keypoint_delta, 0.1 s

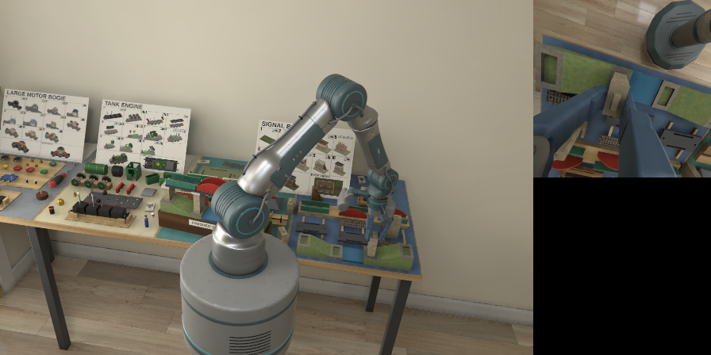R 414 1010 1301, 0 100 0, -99 0 16, 23. Base. Camera 1102, 3 52 86, 100 -5 0

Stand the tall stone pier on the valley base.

R500505501478501502523501495
